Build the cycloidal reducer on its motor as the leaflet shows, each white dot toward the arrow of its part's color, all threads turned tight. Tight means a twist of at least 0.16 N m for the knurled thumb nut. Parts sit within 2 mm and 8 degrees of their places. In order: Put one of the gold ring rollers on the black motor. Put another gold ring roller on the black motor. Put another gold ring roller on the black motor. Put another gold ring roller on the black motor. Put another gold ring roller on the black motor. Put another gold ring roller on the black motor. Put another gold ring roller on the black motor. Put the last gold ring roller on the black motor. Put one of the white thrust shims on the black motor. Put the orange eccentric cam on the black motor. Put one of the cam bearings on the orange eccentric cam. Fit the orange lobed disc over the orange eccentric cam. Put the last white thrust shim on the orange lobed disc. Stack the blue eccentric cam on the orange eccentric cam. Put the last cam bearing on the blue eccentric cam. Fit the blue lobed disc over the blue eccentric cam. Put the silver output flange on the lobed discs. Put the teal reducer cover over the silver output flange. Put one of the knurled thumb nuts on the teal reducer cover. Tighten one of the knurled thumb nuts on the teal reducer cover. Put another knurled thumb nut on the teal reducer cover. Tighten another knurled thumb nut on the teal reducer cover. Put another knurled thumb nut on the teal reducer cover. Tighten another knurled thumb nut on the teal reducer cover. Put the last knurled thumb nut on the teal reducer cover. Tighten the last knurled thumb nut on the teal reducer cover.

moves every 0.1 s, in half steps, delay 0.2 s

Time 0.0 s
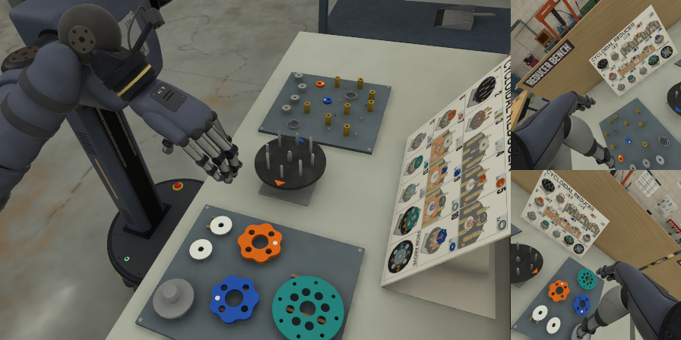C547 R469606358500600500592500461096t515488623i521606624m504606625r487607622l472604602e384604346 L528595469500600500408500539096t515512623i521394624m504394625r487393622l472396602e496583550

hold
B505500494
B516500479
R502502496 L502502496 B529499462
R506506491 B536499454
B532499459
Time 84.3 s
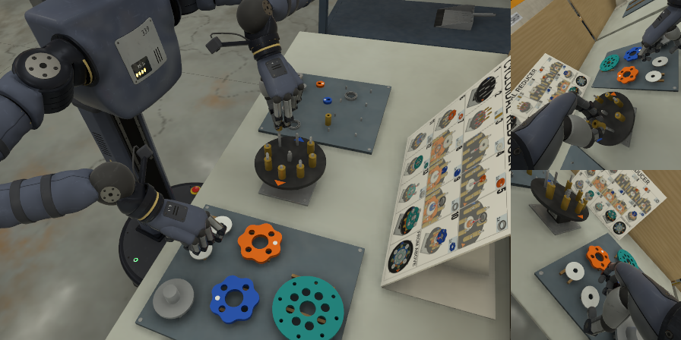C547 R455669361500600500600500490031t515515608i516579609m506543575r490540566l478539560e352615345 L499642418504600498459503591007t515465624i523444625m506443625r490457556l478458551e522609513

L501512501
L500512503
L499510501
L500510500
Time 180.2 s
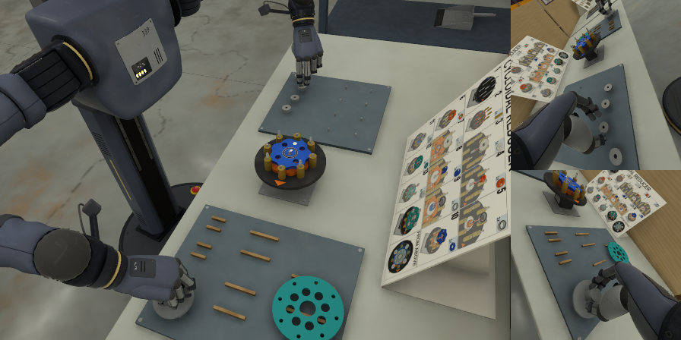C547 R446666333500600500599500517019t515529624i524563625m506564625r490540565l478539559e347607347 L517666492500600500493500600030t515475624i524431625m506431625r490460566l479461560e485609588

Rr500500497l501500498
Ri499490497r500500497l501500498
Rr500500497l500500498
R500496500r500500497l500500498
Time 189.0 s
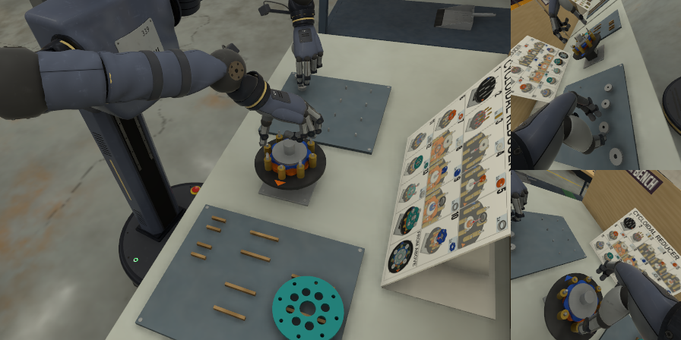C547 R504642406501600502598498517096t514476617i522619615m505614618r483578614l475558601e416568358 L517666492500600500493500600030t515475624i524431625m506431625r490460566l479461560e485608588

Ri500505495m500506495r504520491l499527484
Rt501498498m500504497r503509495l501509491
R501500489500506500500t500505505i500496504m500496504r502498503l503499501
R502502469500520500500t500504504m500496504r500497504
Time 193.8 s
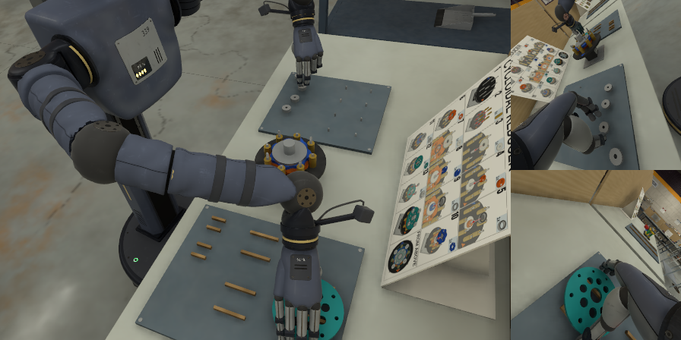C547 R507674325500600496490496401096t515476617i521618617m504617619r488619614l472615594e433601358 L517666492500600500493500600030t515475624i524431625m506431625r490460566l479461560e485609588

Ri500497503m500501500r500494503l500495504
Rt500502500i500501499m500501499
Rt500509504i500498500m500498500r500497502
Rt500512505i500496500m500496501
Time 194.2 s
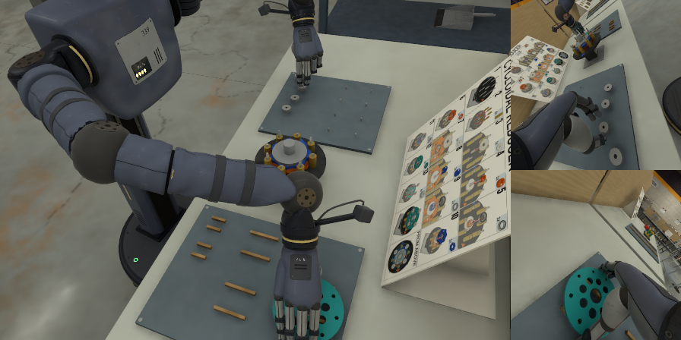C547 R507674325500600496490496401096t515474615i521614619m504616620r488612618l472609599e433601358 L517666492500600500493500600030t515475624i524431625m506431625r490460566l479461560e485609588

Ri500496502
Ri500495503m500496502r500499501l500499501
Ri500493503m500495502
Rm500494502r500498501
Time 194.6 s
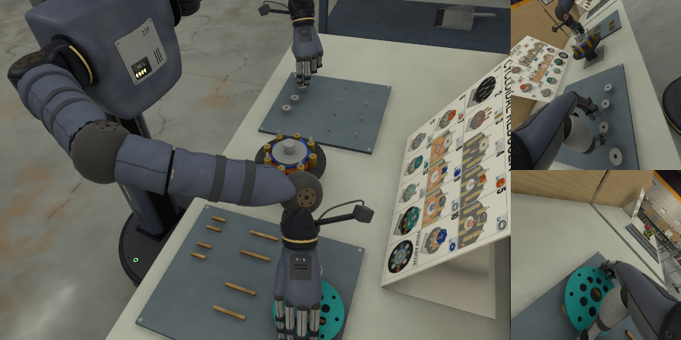C547 R507674326500600496490496401096t516480618i521615619m504616620r488611620l472608600e433601358 L517666492500600500493500600030t515475624i524431625m506431625r490460566l479461560e485609588

Rr500497501
hold
R500498500
R500488500500498500500t498505502m501495501
R500474500500494500500
R498460507500486500500
R499452517500478500500
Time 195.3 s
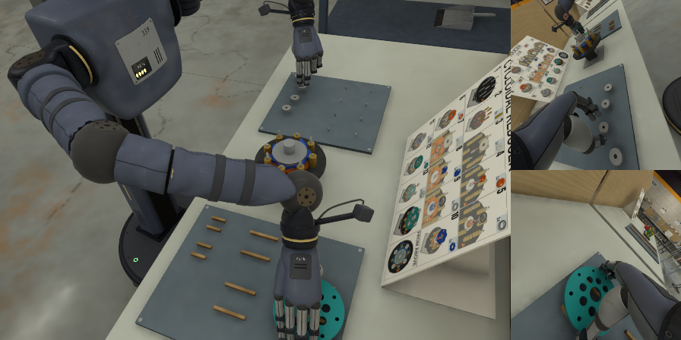C547 R507673326499600496491496400096t516480618i521614619m504615621r488610620l472608600e432599357 L517666492500600500493500600030t515475624i524431625m506431625r490460566l479461560e485609588

R497456530501474499500t498505501
R498466542501472499500
R497472548500474500500
R499474549500474500500
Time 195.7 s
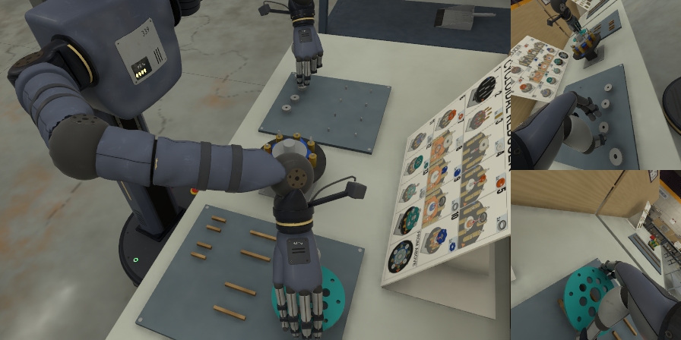C547 R507664330501600497508497400096t515480618i521614619m504615621r488610620l472608600e426593354 L517666492500600500493500600030t515475624i524431625m506431625r490460566l479461560e485609588

R498478552503474500500e482478495
R498478552503472500500e483478496
R497478554500472500500e483480496
R496476552500474500500t497504501i499493503e483480496
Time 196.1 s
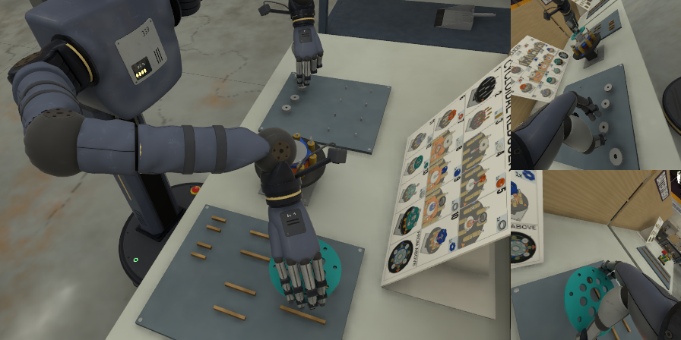C547 R507659341501600497527497404096t515480618i521614619m504615621r488610620l472608600e422588353 L517666492500600500493500600030t515475624i524431625m506431625r490460566l479461560e485609588

R497476551501474499500e485482498
R498478552501474499500
R498478552500472500500
R497476551500472500500t500504501
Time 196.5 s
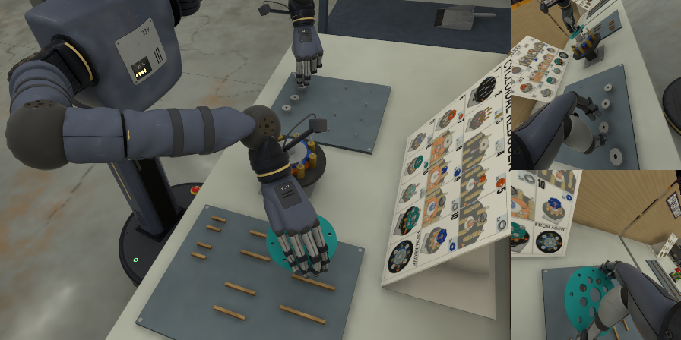C547 R506654353503600498546497411096t514479618i521614619m504615621r488610620l472608600e418584352 L517666492500600500493500600030t515475624i524431625m506431625r490460566l479461560e485609588

R497476551503474500500
R497476551503474500500
R497478551500472500500
R498478552500472500500e494484502
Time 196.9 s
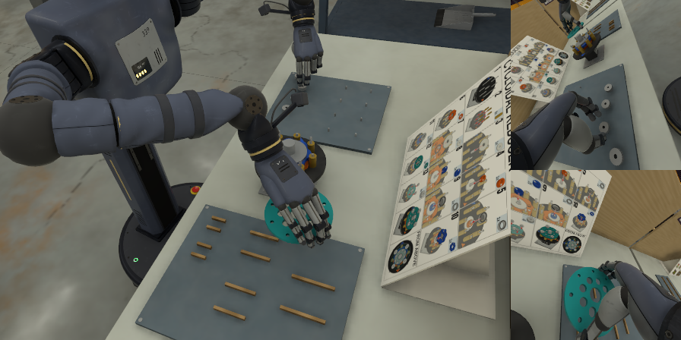C547 R506649364503600499563497422096t515479618i521614619m504615621r488610620l472608600e416582352 L517666492500600500493500600030t515475624i524431625m506431625r490460566l479461560e485609588

R498478552501474499500e496482504
R497478554501474499500
R497482554500474500500
R497486554500474500500
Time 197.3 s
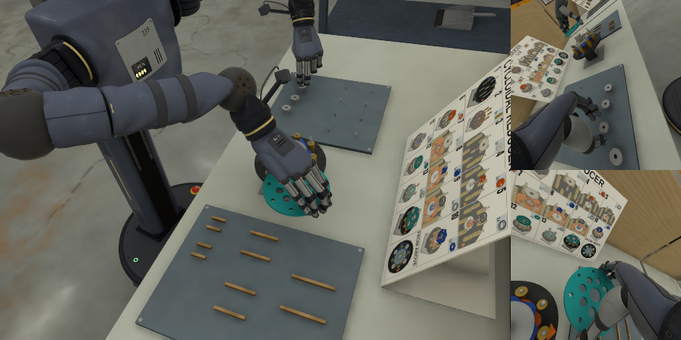C547 R505644376504600500579497439096t515479618i521614619m504615621r488610620l472608600e415579352 L517666492500600500493500600030t515475624i524431625m506431625r490460566l479461560e485608588

R498490555501472499500
R498492555501472499500
R497494556501474499500
R497494556501474499500e508492509
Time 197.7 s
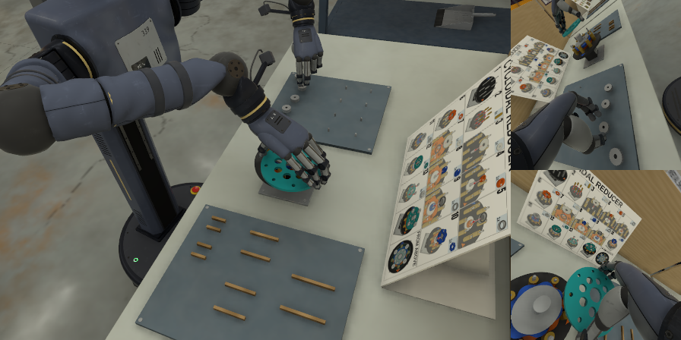C547 R505641387504600500589496454096t515479618i521614619m504615621r488610620l472608600e415578353 L517666492500600500493500600030t515475624i524431625m506431625r490460566l479461560e485608588

R497494556500472500500
R498496555500474500500
R498504552501474499500
R498514542501476499500
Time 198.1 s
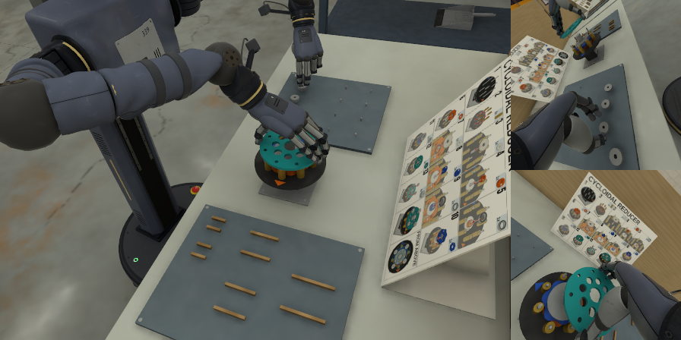C547 R504640399504600501596496472096t515479618i521614619m504615621r488610620l472608600e417577354 L517666492500600500493500600030t515475624i524431625m506431625r490460566l479461560e485609588

R497522524501480499500
R500524508500486500500
R500518500500492500500
R500508500
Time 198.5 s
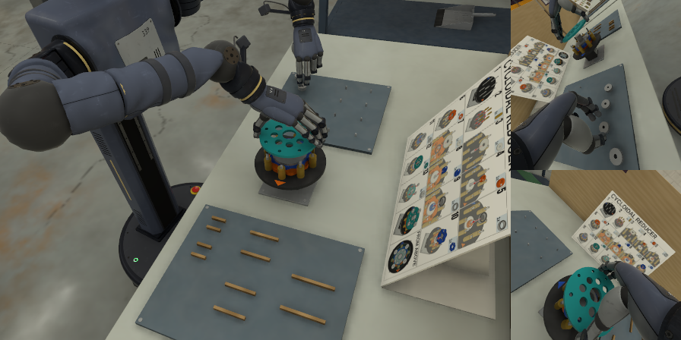C547 R504644407505600502599496489096t515479618i521614619m504615621r488610620l472608600e419580354 L517666492500600500493500600030t515475624i524431625m506431625r490460566l479461560e485609588

Ri499492502r501498500
hold
hold
R499500499
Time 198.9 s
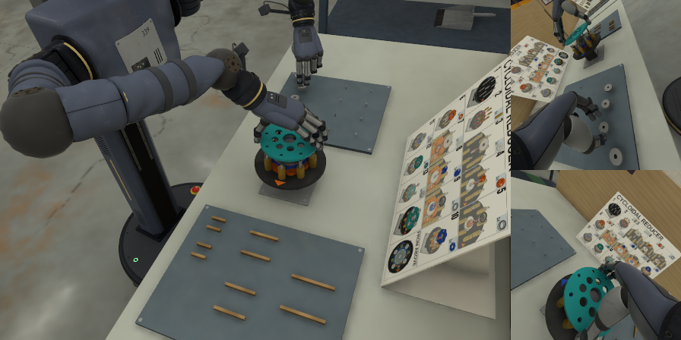C547 R504645407505600503599496491096t515479618i521613619m504614621r488610620l472608600e419581354 L517666492500600500493500600030t515475624i524431625m506431625r490460566l479461560e485609588

R497502497497500500500
R497504497
R499506499
R500510500
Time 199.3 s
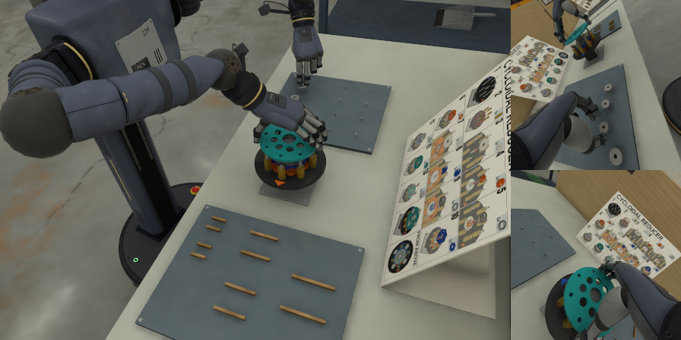C547 R504646406505600501599495491096t515479618i521613619m504614621r488610620l472608600e419581354 L517666492500600500493500600030t515475624i524431625m506431625r490460566l479461560e485609588

R500512500
R500512500e505500503
R500510500
R500510500
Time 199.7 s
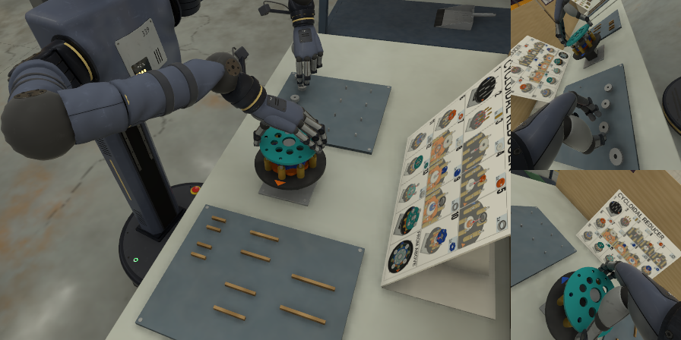C547 R504648406505600501599496491096t515479618i521613619m504614621r488610620l472608600e420582354 L517666492500600500493500600030t515475624i524431625m506431625r490460566l479461560e485609588

R499512501
R500510500
R500510500
R500512500
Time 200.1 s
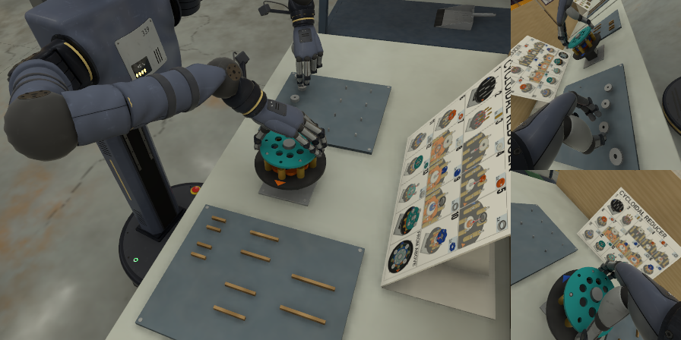C547 R504651406505600501599495491096t515479618i521613619m504614621r488610620l472608600e420583354 L517666492500600500493500600030t515475624i524431625m506431625r490460566l479461560e485609588

R499512501
R499510499
hold
hold
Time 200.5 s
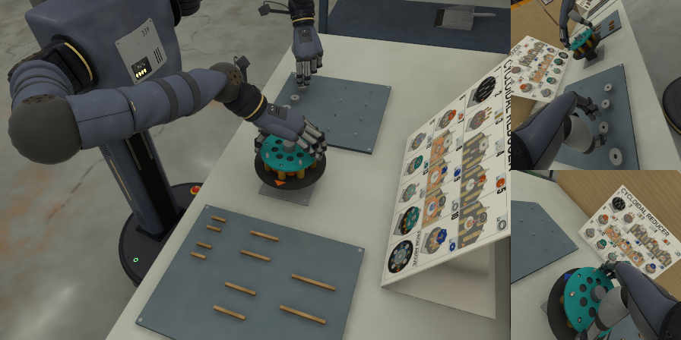C547 R504653406505600501599495491096t515479618i521613619m504614621r488610620l472608600e421584353 L517666492500600500493500600030t515475624i524431625m506431625r490460566l479461560e485608588

R500504500t500504502i500495502m500497501r500499500 L501516499500498500500
Rt500501500i500499500m500499500r500499500 L503532497
Rt500499499i500501499m500501499r500501500l500501499 L503534497
R500500500t502498499i500502499m500502499r500503499l500502498 L501526499t500496500i500504500m500504500
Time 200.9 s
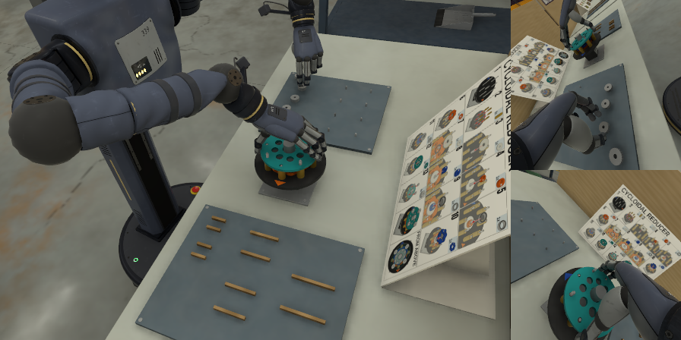C547 R504653406505600501599495491096t515478618i521614619m504614621r488610619l472608600e421584353 L517668492500600500492500600030t515475624i524431625m506431625r490460566l479461560e485609587

R500480500t503496498i500503498m500503498r500504498l500504497 L500514500t500495500
R500458500t499497498i500503498m500503498 Li500505500m500504500
R499448499t498498498i500502499m500503497r500504497l500504497e487468506 Lt500496500i500505500m500504500
R499450499m500502498r500507495l500507494 Lt500496500i500505500m500504500
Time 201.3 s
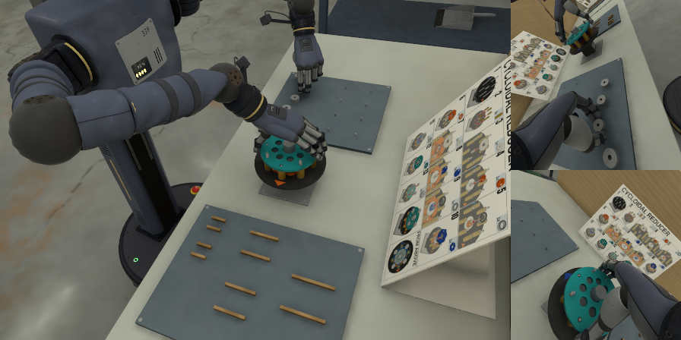C547 R504651406505600501599496491096t518475616i521617617m504617619r488613618l472611598e420582353 L518673492500600500492500600023t515472624i524434625m506435625r490460566l479461560e486609587

R500468500i500501500m500502499 Lt500501500i500499500m500505500
Rl500503497 Lt500499500i500502500m500501500
Rt500499500i500501499 Lt501494498i499504499m500501499l500500499
Lt501488497i499506498m500502498r500500497l501500497
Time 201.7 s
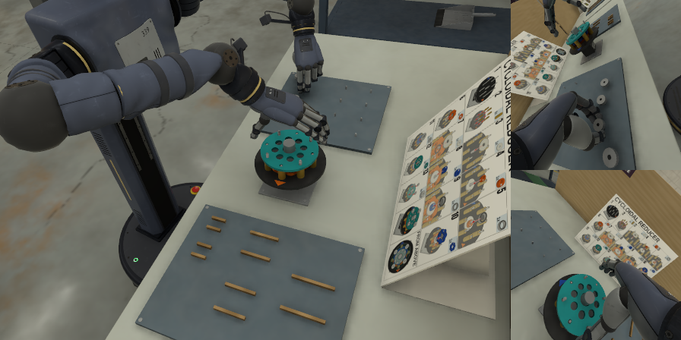C547 R504642406505600501599495491096t515475615i521619616m504620617r488620613l472617592e418578354 L518673492500600500492500600020t515472625i524436626m506438626r490460566l479461560e486610587

Lt501491498i499504499
Lt501491498i499505499m500503499r500500497l501500497
R497500497 L499496499i499506499m500504499r500500497l501500497
R489494478499494501500 L499478499500498500500t501491498i499507498
